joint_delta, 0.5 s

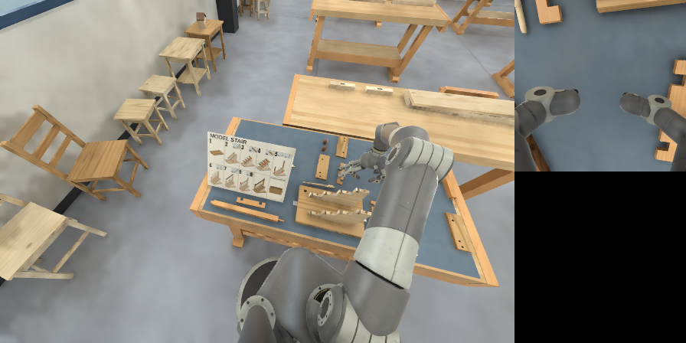R joints -9 66 -1 60 -32 78 -115, 714 47 55, -18 -19 -97, -29 95 -14, 39, tips 0 -32 158, 30 125 157, 0 30 160, -30 125 157. Torso joints 873. Base. Camera -6 200 869, 42 33 -84, 62 -78 0

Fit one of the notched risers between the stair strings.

R510533501479501483500499i500501500m500500500 B500500500
